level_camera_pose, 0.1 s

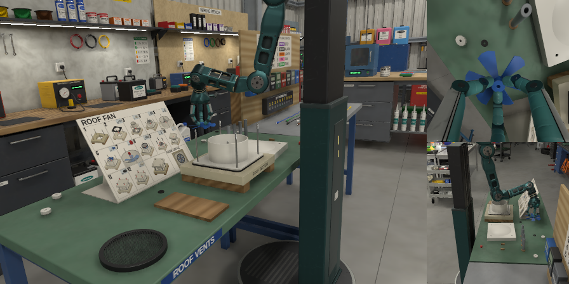R -73 295 1489, 1 100 1, 9 1 -100, 19, tips 0 -17 151, 16 9 151, -16 9 151. Base. Camera 1233, -2 26 97, 100 6 0
R482574622501600501509501400019t500500500i500500500m500500500 B500500500

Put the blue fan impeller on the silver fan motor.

R482569610501600500524500403005t500515492i481489489m518489489
